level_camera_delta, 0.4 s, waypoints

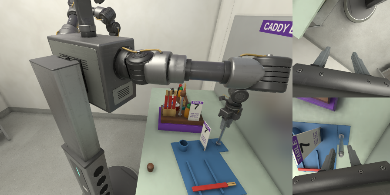R 435 530 579, 0 100 -1, 91 0 41, 34. L -223 287 1059, 0 100 0, -91 0 -41, 60. Base. Camera 1507, 0 51 86, 100 0 0

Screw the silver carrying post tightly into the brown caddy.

R500499500500500500466 L500500500 B500500500
